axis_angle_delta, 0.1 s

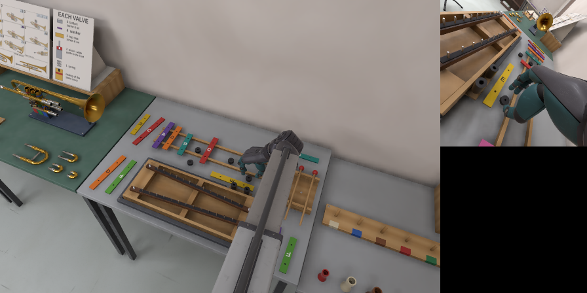R 683 381 51, 0 -1 -100, -34 94 -1, 35, tips 15 22 122, 24 73 123, 6 72 123, -9 31 79, -18 32 71. Base. Camera 111 7 1000, 47 44 -76, 69 -73 1

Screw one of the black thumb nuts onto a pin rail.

position: 0.0 0.1 -0.3; rotation: 0.96 0.29 -0.01 0.2; gripper: 3.5; thumb: 0.0 -0.1 0.0; index: 0.0 0.0 0.0; middle: 0.0 0.0 0.0; ring: 0.0 0.0 -0.1; little: 0.0 0.1 0.0
base: 0.0 0.0 0.0
